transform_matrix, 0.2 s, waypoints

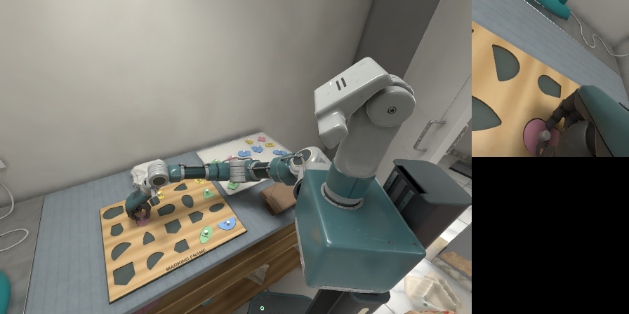R 655 -186 32, 0 -5 -100, 93 37 -2, 10, tips 15 29 124, 15 65 125, 7 43 69, -10 41 63, -22 41 57. Base. Camera 246 315 735, 6 -80 -60, -100 -9 2
matrix: -0.371 0.929 0.000 0.655 0.928 0.370 -0.045 -0.186 -0.042 -0.016 -0.999 0.032; gripper: 0.010; thumb: 0.015 0.029 0.124; index: 0.015 0.065 0.125; middle: 0.007 0.043 0.069; ring: -0.010 0.041 0.063; little: -0.022 0.041 0.057
base: 0.000 0.000 0.000

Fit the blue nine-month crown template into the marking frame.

matrix: -0.367 0.930 -0.001 0.646 0.930 0.366 -0.031 -0.195 -0.029 -0.012 -1.000 0.057; gripper: 0.015; thumb: 0.016 0.025 0.124; index: 0.016 0.069 0.125; middle: 0.007 0.042 0.072; ring: -0.010 0.040 0.065; little: -0.022 0.041 0.058
